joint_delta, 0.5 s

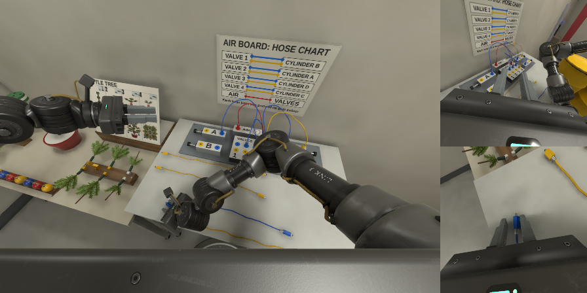R joints 64 -11 -118 104 -24 -60 108, 308 207 16, 34 62 -71, 88 -48 0, 27. L joints 66 73 -64 127 -24 16 81, 479 204 343, 33 -90 -28, -94 -34 1, 28. Torso joints 782. Base. Head 0 53. Camera 125 1 650, 61 0 -80, 0 -100 0

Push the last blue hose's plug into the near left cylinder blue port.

R500506526513462495514500 B500500500
